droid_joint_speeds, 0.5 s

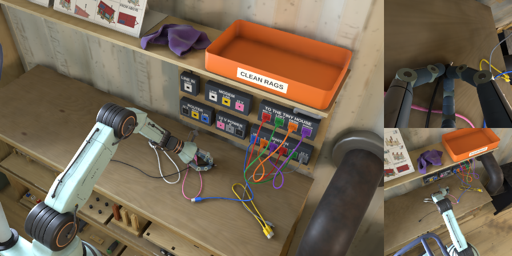R joints 0 52 88 91 -49 24, 626 -190 19, 35 -76 -55, -72 -59 36, 6, tips 0 -14 146, 5 3 143, -10 8 146. Torso joints 283. Base. Camera -348 -690 1298, 61 37 -70, 51 -86 0

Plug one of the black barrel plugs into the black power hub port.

[0.00, 0.00, 0.00, 0.00, 0.00, 0.00, 0.80, 0.000, -0.030, 0.002, 0.024, 0.013, 0.003, -0.026, 0.019, 0.002, 0.000, 0.000, 0.000, 0.000]
